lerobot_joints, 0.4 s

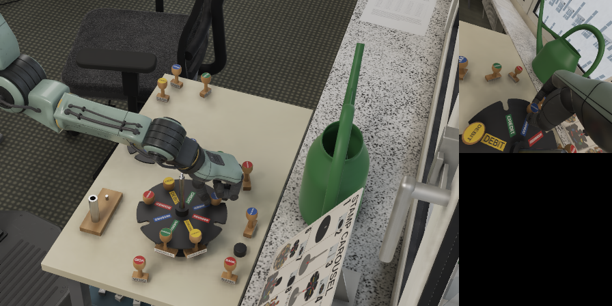R joints -5 20 74 27 -68 -48, 659 146 824, -1 0 -100, 66 75 0, 11, tips 20 34 149, 21 76 150, 8 53 81, -13 50 72. Torso joints 724. Camera 1156 -827 2032, -31 64 -70, 88 47 4
{"j1.pos": -4.5, "j2.pos": 19.7, "j3.pos": 74.2, "j4.pos": 26.8, "j5.pos": -68.1, "j6.pos": -48.4, "grip.pos": 9, "thumb_x.pos": 19.6, "thumb_y.pos": 34.4, "thumb_z.pos": 148.8, "index_x.pos": 20.6, "index_y.pos": 76.4, "index_z.pos": 150.2, "middle_x.pos": 8.4, "middle_y.pos": 52.5, "middle_z.pos": 80.8, "ring_x.pos": -13.4, "ring_y.pos": 50.3, "ring_z.pos": 71.6, "t1.pos": 724.1}

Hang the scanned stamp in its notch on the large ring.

{"j1.pos": -4.5, "j2.pos": 19.6, "j3.pos": 75.2, "j4.pos": 26.6, "j5.pos": -69.0, "j6.pos": -48.0, "grip.pos": 12, "thumb_x.pos": 20.1, "thumb_y.pos": 32.5, "thumb_z.pos": 148.8, "index_x.pos": 20.6, "index_y.pos": 77.8, "index_z.pos": 149.8, "middle_x.pos": 8.3, "middle_y.pos": 52.6, "middle_z.pos": 81.1, "ring_x.pos": -13.4, "ring_y.pos": 50.3, "ring_z.pos": 70.6, "t1.pos": 724.1}
